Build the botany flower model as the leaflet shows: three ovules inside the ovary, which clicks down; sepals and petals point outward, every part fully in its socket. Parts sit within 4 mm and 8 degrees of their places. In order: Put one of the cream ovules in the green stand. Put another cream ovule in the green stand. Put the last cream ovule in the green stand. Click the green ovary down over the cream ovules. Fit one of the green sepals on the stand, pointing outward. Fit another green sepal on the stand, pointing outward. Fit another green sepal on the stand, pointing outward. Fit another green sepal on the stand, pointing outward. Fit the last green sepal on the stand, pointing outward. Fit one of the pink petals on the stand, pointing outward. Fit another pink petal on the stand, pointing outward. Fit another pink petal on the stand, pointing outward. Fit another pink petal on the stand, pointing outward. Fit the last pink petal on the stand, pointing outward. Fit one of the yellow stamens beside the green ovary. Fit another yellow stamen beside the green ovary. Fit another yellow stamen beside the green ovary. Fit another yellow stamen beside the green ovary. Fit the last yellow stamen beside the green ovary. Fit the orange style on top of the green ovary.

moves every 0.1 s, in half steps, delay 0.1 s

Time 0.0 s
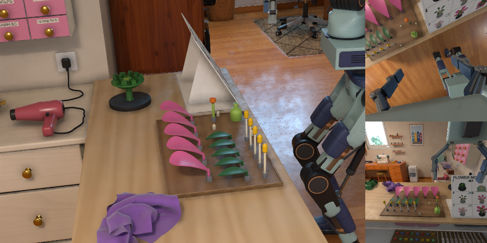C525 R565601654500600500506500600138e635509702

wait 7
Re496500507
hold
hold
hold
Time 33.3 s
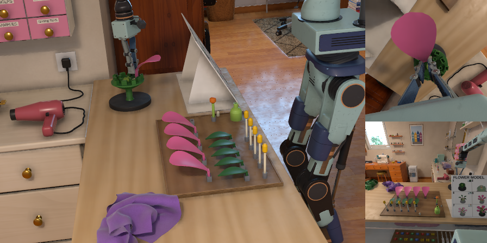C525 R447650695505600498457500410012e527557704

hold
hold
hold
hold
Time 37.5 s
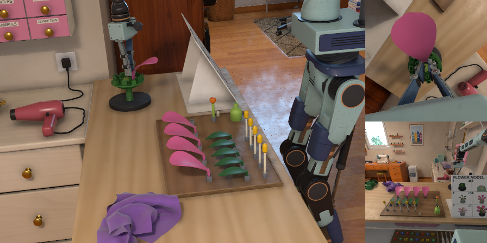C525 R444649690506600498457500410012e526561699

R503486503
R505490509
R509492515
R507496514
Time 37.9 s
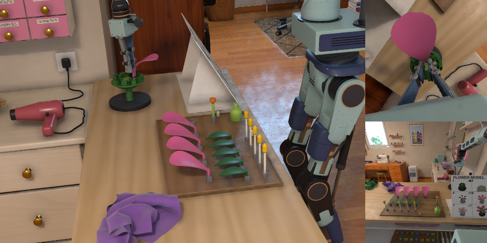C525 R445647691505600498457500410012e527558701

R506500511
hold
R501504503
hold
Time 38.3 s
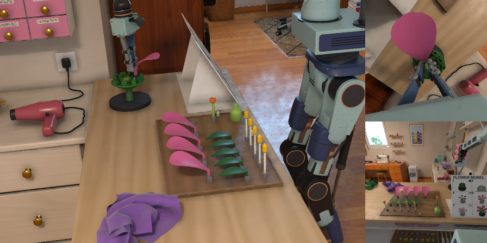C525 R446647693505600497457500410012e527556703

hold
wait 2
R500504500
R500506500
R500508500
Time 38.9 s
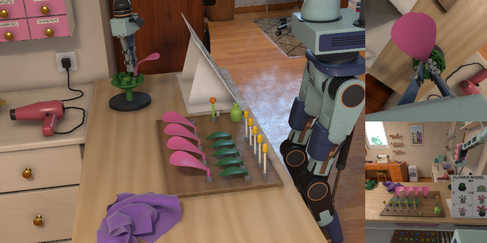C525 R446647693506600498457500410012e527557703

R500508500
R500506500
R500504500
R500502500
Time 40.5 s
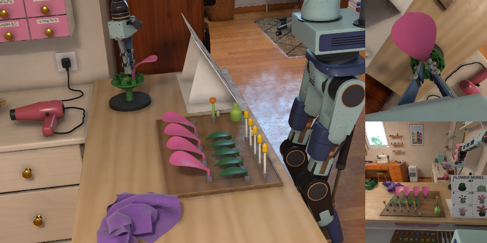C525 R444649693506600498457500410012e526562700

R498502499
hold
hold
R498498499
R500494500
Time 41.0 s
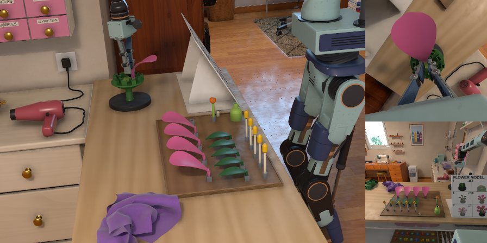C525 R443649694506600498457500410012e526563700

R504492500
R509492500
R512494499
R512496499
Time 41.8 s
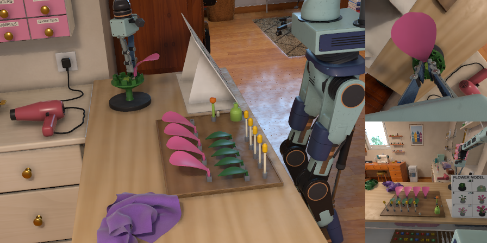C525 R446647693505600498457500410012e527557702

hold
R500502500
R501506498
R503508499
R502508501
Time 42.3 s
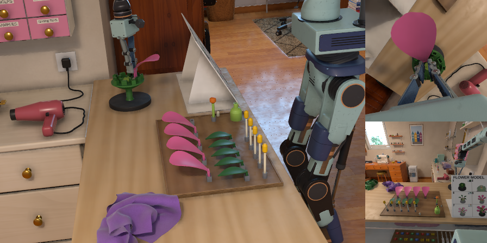C525 R446648693506600498457500410012e527558702

R499508502
R500510500
R501510498
R500508500
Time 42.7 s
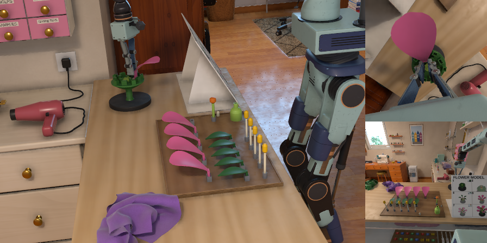C525 R446650693506600498457500410012e527558703

hold
R497504501
R497502501502498501500
R498502499501496503500
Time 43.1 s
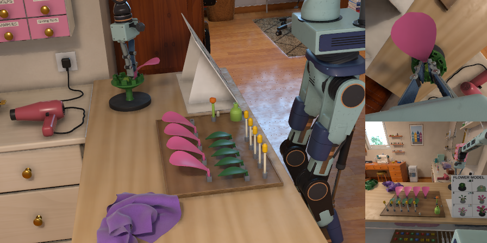C525 R446652693505600498457500410012e527559702

R499500497502496505500
R500498500505494509500
R502496501506494511500
R503498499505494513500
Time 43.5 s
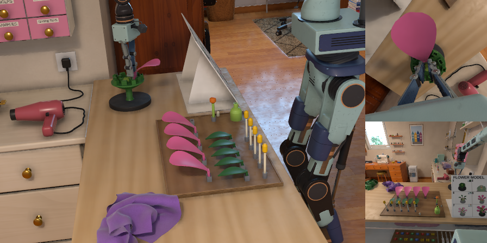C525 R445652693501600501460501408012e528555703

R503498499505494513500
R504498500505494513500
R504498500502496510500
hold
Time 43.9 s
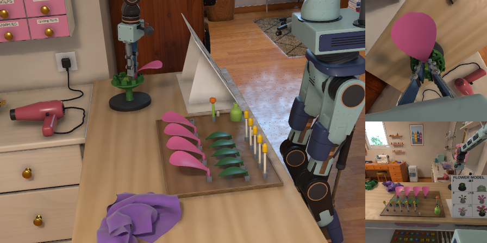C525 R446651693490599504464501407012e531545705

hold
hold
hold
hold
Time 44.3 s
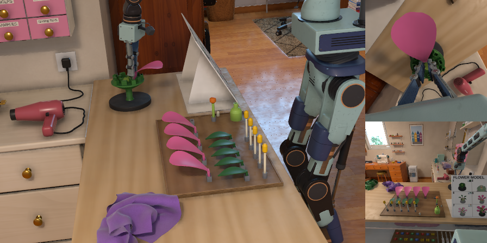C525 R446651693490599504464500407012e532544705

hold
hold
R498500499
hold
hold
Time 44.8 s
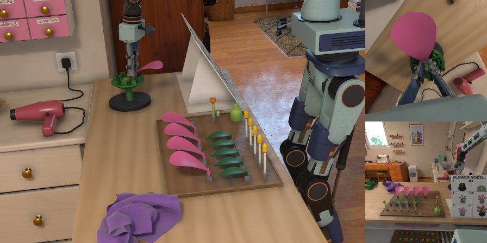C525 R446651693490599504464500407012e532544705

R498500499
hold
hold
R499500502
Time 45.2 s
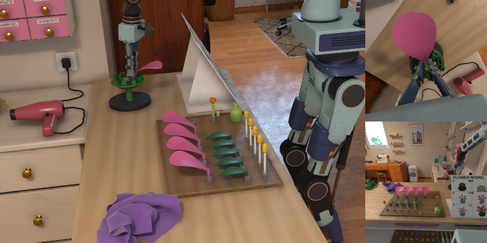C525 R446651693490599504464500407012e531544705

hold
hold
hold
hold
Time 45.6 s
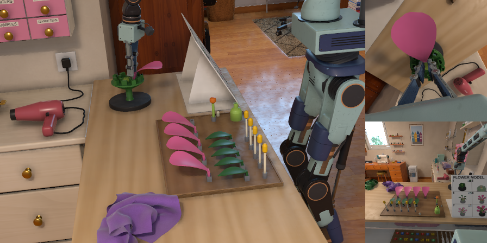C525 R446651693490599504465500407012e531545705

R497498501
R497498501501500503500
hold
R497496501
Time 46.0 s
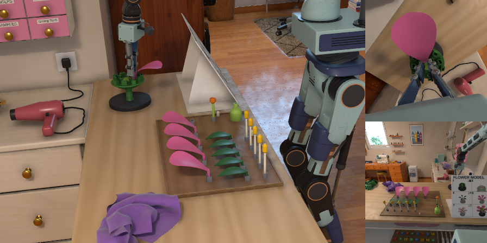C525 R446651693490599504464500407012e531544705

R497494501
R497494501
R500496500
R498496499
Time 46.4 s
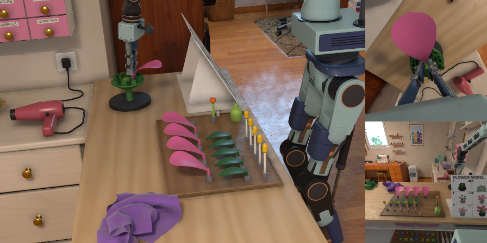C525 R445650693489599505464500407012e532543705

R497496501
R500496500
R499496502
R497496501
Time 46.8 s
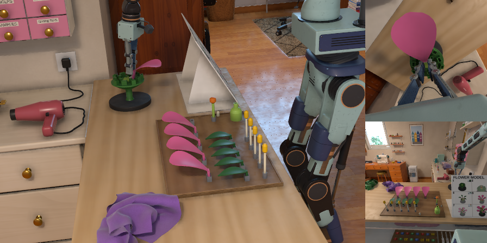C525 R445649693489599504465500407012e532543705

R497496501
hold
R497498501
R497498501
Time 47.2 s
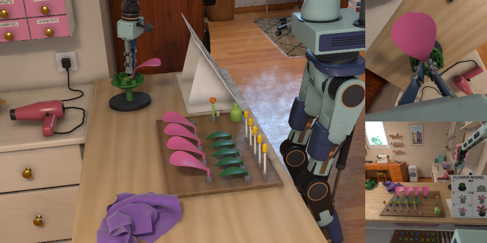C525 R445649693489599504464500407012e532543705

hold
hold
hold
hold
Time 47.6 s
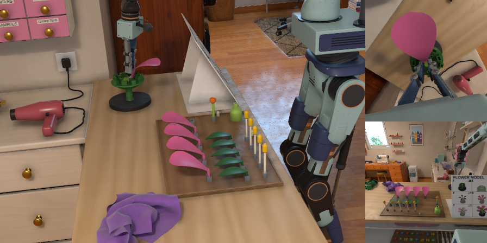C525 R444648693489599504464500407012e532544705

hold
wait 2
R498500499501496498500
R498500499501490498500
R498500499500486500500
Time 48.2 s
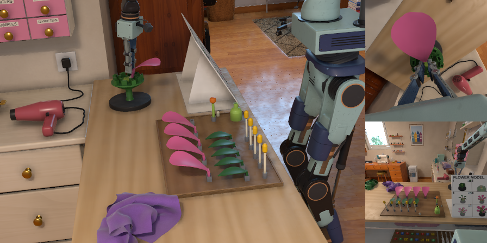C525 R444648693490599504467501406012e531545705

R499500502499484502500
R498500504500482500500
R497500501500482500500
R498500499500484500500
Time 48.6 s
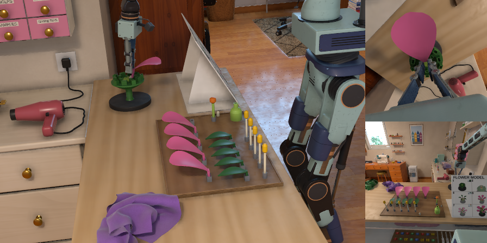C525 R444648693489599503477501403012e532545706

R497500501499484502500
R497502501500486500500
R497502501500490500500
R497502501500492500500
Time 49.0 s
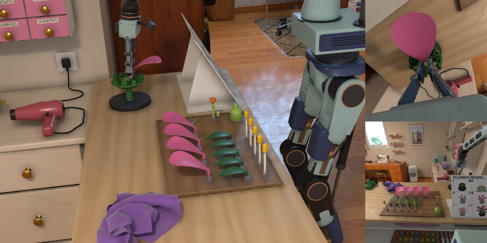C525 R444648694489599501489500401012e532545708

hold
hold
hold
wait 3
R500500500
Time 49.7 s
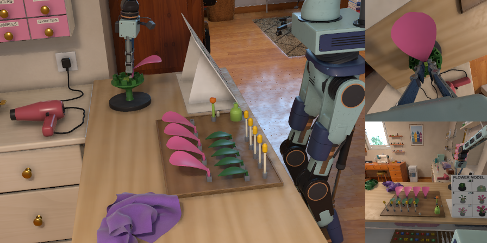C525 R444648694489599501492500400012e532546708

hold
hold
hold
R502500501
hold
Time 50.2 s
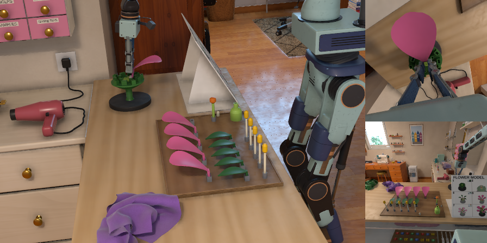C525 R444648694489599501492500400012e532545708

hold
R503498499
hold
hold
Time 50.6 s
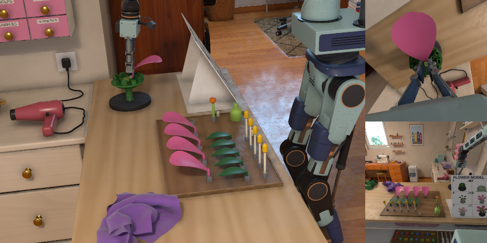C525 R444648694489599501492500400012e532545709

hold
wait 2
R503500499
hold
R502498501
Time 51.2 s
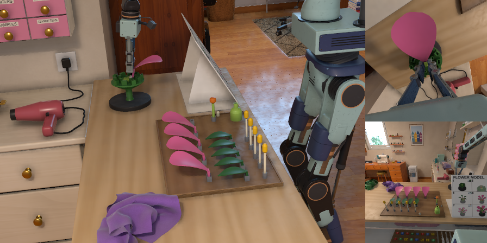C525 R445648693489599501492500400012e532544709

R502498501
R503498499
R503498499
R503498499
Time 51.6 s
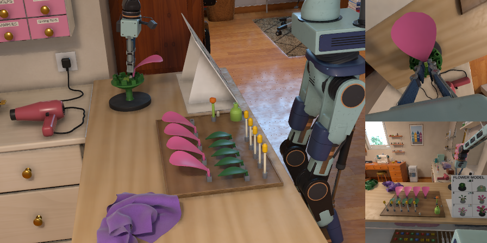C525 R445648693489599501492500400012e533544709

R503496499
R502496501
hold
hold
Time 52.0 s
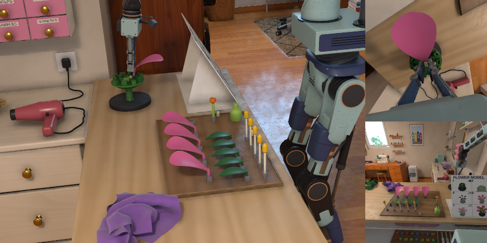C525 R446647693489599501492500400012e533543709

hold
R501480498500502500500
R503458493500506500500
R517446471500524500500
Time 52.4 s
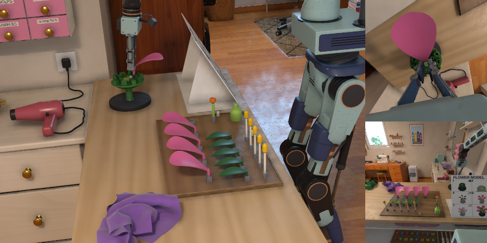C525 R446644693489599501491500400012e533542709

R531454444499546497500
R539472432498566495500
R541494433499576493500
R541508437496582494500
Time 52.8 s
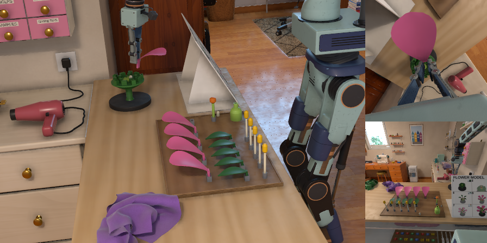C525 R452636682491600504454500411012e536532702

R540510443497582497500
R542512449495582496500
R541512452495582496500
R540512454495582498500
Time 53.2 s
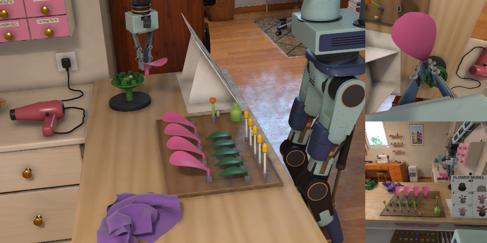C525 R461638670497600505411500454012e538529691

R542512455496582498500
R542510455496582500500
R544512456494582499500
R547510457494582499500
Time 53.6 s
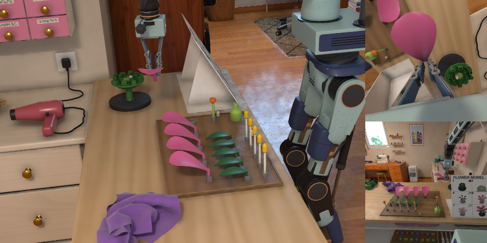C525 R471641658500600502402499522012e541524681

R550512456496582500500
R553512455497582503500
R557514455497582503500
R562520453497582503500
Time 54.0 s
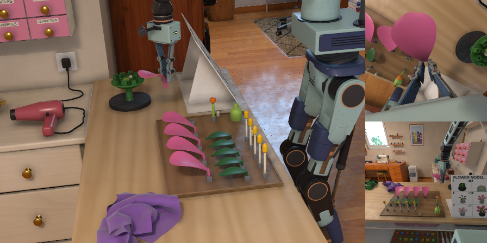C525 R481644650499600500428499569012e546519675

R568530451497580503500
R569546454498570504500
R563556460499556502500
R547562473500538500500
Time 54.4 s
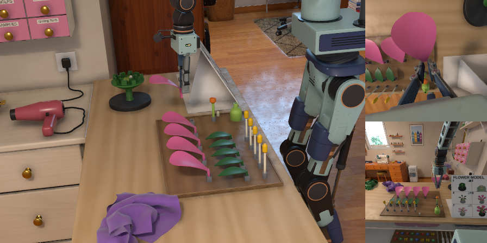C525 R496652640496600499476499597012e553516663

R527558483500520500500
R515550491498508499500
R506538496
R503524499499502502500
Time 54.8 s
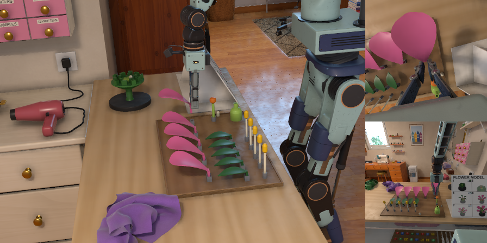C525 R501664637496600500489500599012e552521656

R500514500
R500508500
R500506500
R500506500
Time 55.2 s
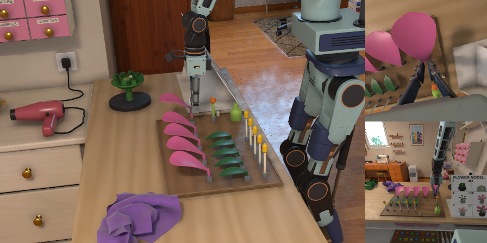C525 R501667637495600500490500600012e550523655

hold
hold
R500500500
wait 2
R500502500
R500506500
R500508500
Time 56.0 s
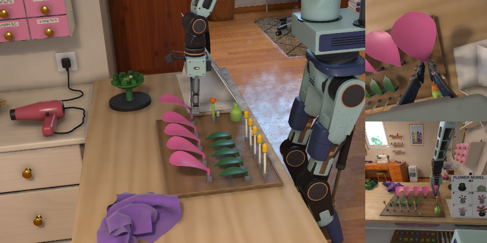C525 R501668637495600500490500600012e550524654

R502510501
R500510500
R500510500
R500510500
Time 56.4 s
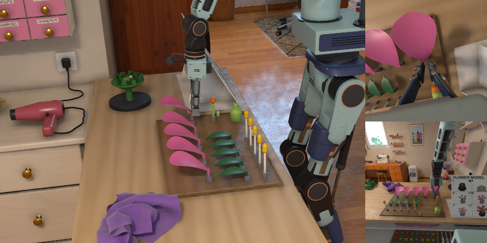C525 R501670637495600500490500600012e549525654

R500512500
R500512500
R500510500
R500508500
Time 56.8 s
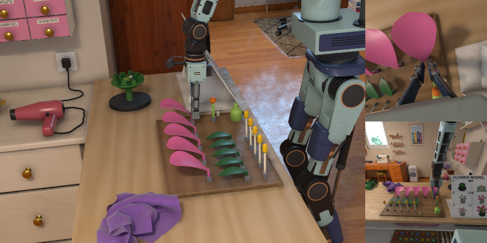C525 R501672637495600500490500600012e548527654

R500506500
hold
hold
hold
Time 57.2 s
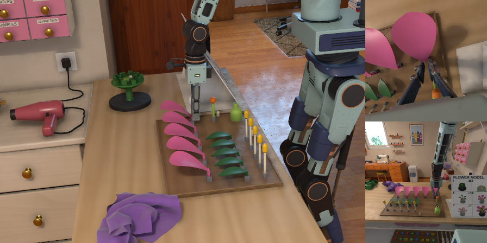C525 R501673637495600500490500600012e547528653

R500500500500500500510
R500500500500500500509
hold
hold
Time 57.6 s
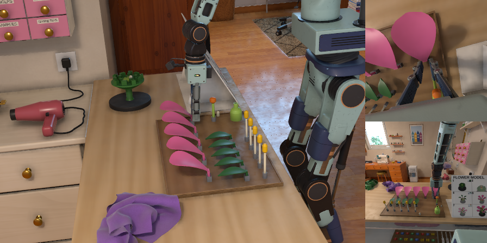C525 R501673637495600500490500600021e547528653

R500488500
R500468500
R487444499
R467426496
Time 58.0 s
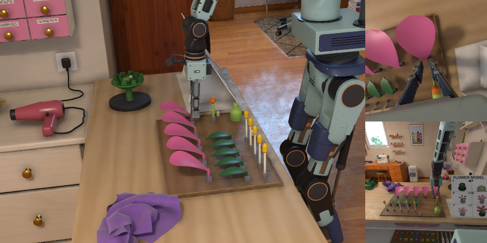C525 R501669637495600500490500600021e549526654

R437426499501498498515
R407440503
R390458517499498497500
R389470534500496496500
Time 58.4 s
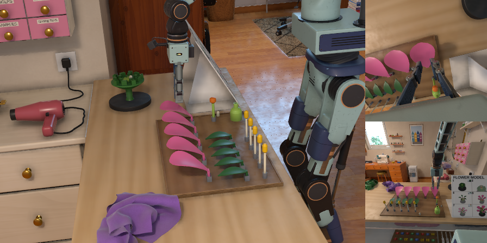C525 R485654637496600500489500599034e549522658

R395474554501496498500
R405476572501496498500
R417478588498496499500
R428478599498496499500
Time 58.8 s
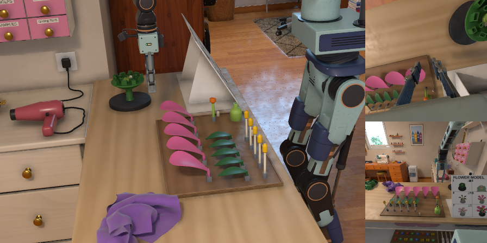C525 R464648650499600500486500599036e539532666

R441480605500496500500
R447482610503496499500
R459488609
R467492605500498500500
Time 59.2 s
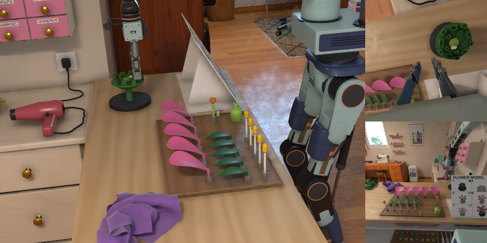C525 R451644673500600500483500599036e533539678

R474498593
R480506579
R486512557
R491516535
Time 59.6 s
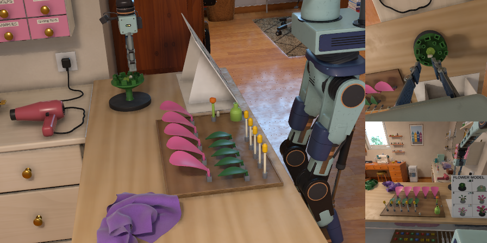C525 R446645693500600499482501598036e529547690

R496516518
R499514508
R499510502
R500508500
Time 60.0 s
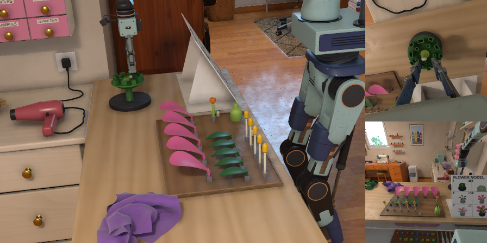C525 R446648696500600500482500598036e528549692

R501506498
R500504500
R500502500
R500502500
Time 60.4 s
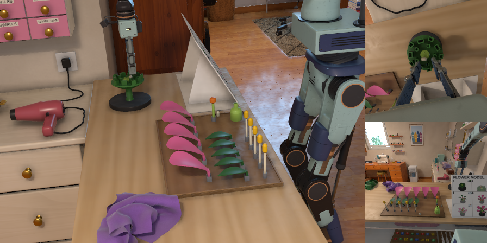C525 R446649696500600500482500598036e528549692

hold
hold
R497502501
R495504502
R495506502
